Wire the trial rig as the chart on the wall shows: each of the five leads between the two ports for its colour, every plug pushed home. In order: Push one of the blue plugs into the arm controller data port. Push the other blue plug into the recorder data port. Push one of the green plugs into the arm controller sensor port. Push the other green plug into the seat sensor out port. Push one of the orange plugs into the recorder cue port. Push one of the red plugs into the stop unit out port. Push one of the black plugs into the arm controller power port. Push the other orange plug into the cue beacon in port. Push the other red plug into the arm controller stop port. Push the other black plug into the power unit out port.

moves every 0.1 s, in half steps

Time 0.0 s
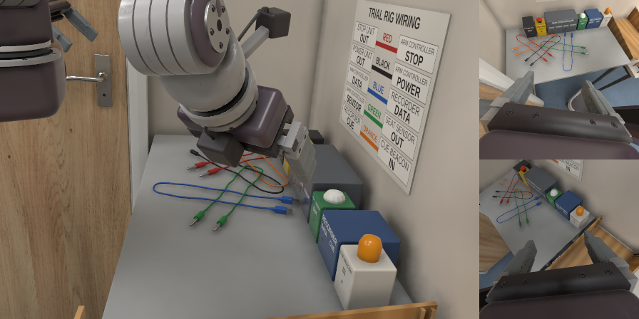C522 R514553370537568563586501449094e477447346 L415544514576564487474512404094e374440505

hold
R498500507498500504500 L500500497500506500500
R496502518496502511500 L499502493501514502500
R495502539489504521500 L499506486500526503500
R492504562482508532500 L499510476499542506500
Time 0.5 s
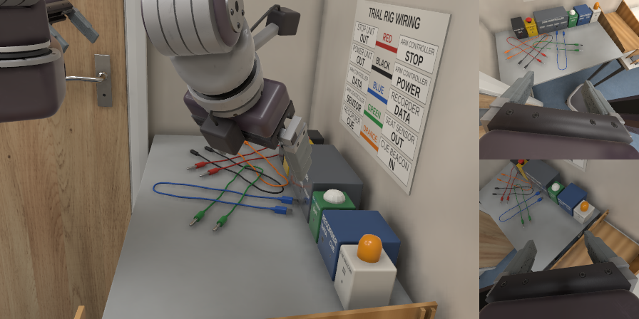C522 R513554376530576558584508447094e478445351 L415545511572566476459511410094e375441507

R490506581474514538500 L500512470501554507500
R488506595464518538500 L498514468501562507500
R490504601461524528500e496476574 L496514468501564507500e543508530
R491504606459530516500e481474629 L494514466502564506500e548506523
R495500608458534502500 L493514465504564505500e554506514
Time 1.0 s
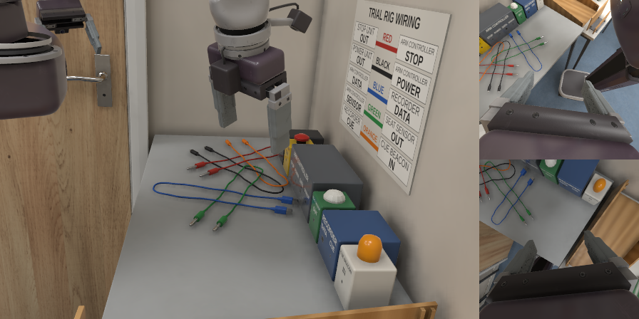C522 R511556403516596522567505426094e478436384 L414549502541570442415508449094e386443513

R498498612465538487500 L492512466505564506500e556508507
R497496604474536477500 L492510471505560506500
R497496591485530471500 L492510473502552506500
R499494587494526469500 L492508473504550505500
R501494590503524462500 L492508473505554504500
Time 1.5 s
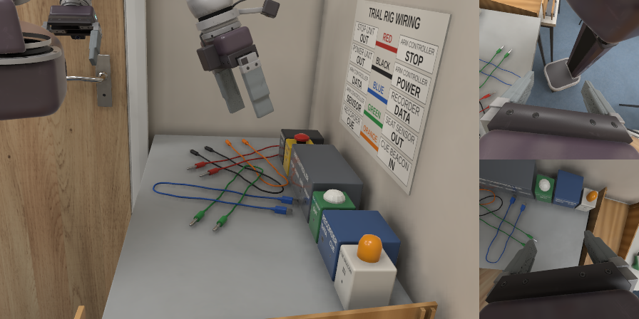C522 R510556430542591495538477410094e465440410 L412552495502574433400504501094e401445513

R504494600512524453500 L495510474505560504500
R505494605523522452500e462548562 L494512476505560504500
R503492602530518454500e466552557 L494510479505554504500e532504486
R502492592535512458500 L496506485502538503500e541500484
R501492577536508465500 L497502490501524502500e527500489
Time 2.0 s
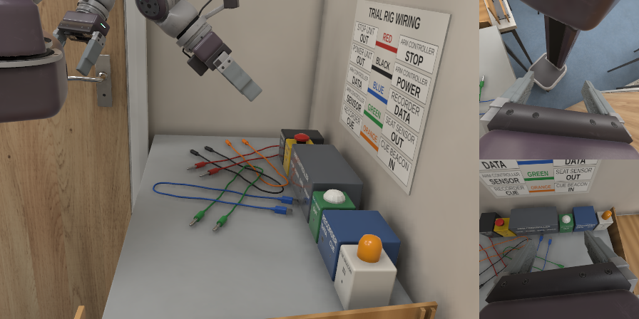C522 R511554457576565502511490401094e454454425 L411555490470576443412500547094e416445507

R499494554527504476500 Le512502493
R499496531517500487500 L499500496502502499500
R500498513509498493500
L500498497500500500500
L500498497
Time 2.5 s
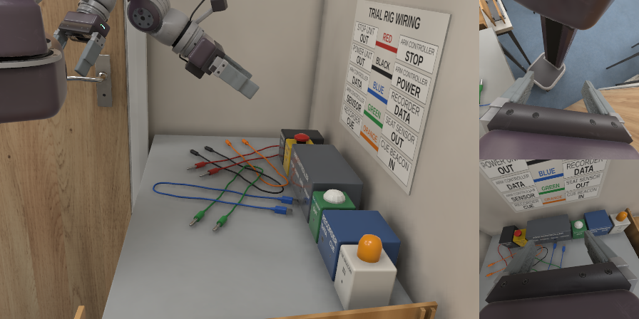C522 R511554464582557508510500400094e452459429 L410555490468577444413500549094e417445506

hold
hold
hold
R499498496 L498498494
R501498494 L498496494
hold
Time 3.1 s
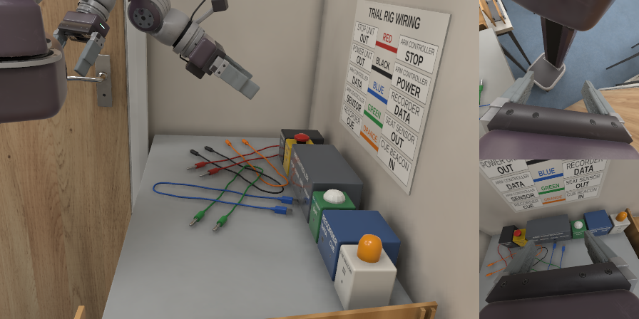C522 R512554463582557508510500401094e452459428 L410555490468577444413500549094e417445506

hold
hold
B501502497
B503507488
B507513476
B511520463
